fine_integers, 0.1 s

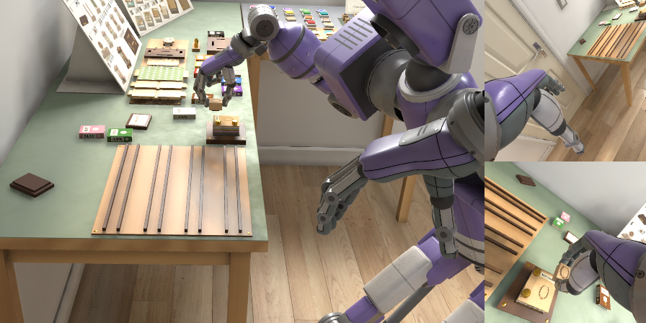R 288 -530 78, 1 0 -100, 92 -39 0, 27, tips 15 25 124, 23 66 126, 6 67 125, -10 43 55. L 420 340 323, 0 -1 -100, -67 75 0, 96, tips 15 12 123, 21 -106 124, 4 -106 125, -13 -107 122. Base. Camera 759 738 676, -35 -80 -49, -93 38 4
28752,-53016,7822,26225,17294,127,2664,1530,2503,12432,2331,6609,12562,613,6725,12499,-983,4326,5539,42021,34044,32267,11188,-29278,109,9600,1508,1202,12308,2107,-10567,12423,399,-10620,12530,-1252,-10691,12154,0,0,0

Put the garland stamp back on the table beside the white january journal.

32797,-56453,7202,26056,17547,127,1184,1707,4715,11814,2190,5444,12235,583,5800,12175,-982,4330,5533,42057,34012,32252,11185,-29274,100,9600,1508,1202,12308,2107,-10566,12423,399,-10620,12530,-1252,-10691,12154,4,-6,-1
